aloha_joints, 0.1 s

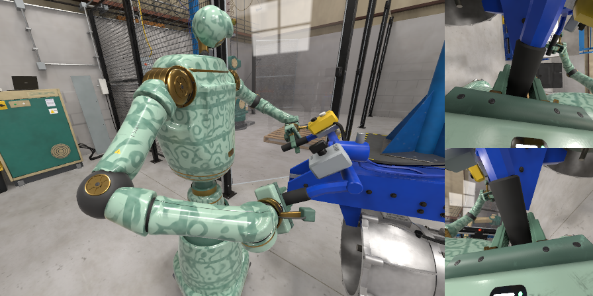R joints 8 58 -26 102 149 -60 -19, 389 -208 213, 20 94 -27, 46 -33 -82, 33. L joints 26 67 -48 105 148 -51 -18, 397 211 215, 18 -90 -41, -44 -44 78, 33. Torso joints 365. Base. Camera 415 -688 538, -38 86 -34, 92 39 -5
[0.446, 1.177, -0.832, 1.833, 2.590, -0.885, -0.322, 0.30, 0.134, 1.006, -0.455, 1.785, 2.597, -1.052, -0.331, 0.30, 0.365, 0.000, 0.000, 0.000]

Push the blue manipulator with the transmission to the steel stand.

[0.437, 1.172, -0.828, 1.823, 2.591, -0.882, -0.340, 0.00, 0.147, 0.991, -0.461, 1.766, 2.595, -1.065, -0.338, 0.00, 0.364, 0.001, -0.001, 0.000]
